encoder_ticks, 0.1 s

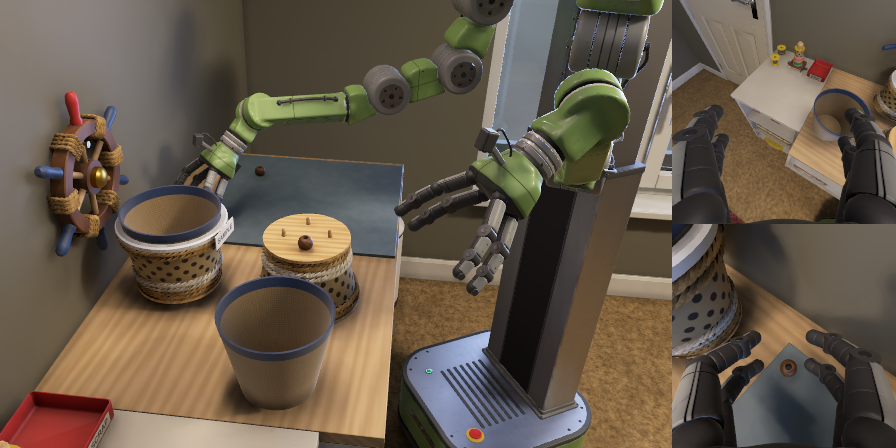R joints 10 14 49 27 37 -55 73, 766 -251 897, 71 16 -69, 22 -98 0, 48, tips 19 -32 147, 18 32 146, -18 32 146, -18 -32 146. L joints 44 -10 87 56 69 -111 96, 560 470 1176, 79 0 -62, 0 -100 0, 126, tips 18 74 147, 18 -74 147, -18 -74 147, -18 74 147. Torso joints 729. Base. Camera 933 1034 1613, -32 -79 -53, -93 37 2
2166,2212,2602,2350,2472,1418,2876,48,19,-32,147,18,32,146,-18,32,146,-18,-32,146,2552,1939,3036,2689,2836,789,3136,126,18,74,147,18,-74,147,-18,-74,147,-18,74,147,729,0,0,2048

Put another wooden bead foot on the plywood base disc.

2168,2235,2571,2340,2461,1457,2870,48,19,-32,147,18,32,146,-18,32,146,-18,-32,146,2553,1939,3037,2689,2838,788,3136,126,18,74,147,18,-74,147,-18,-74,147,-18,74,147,729,0,0,2048
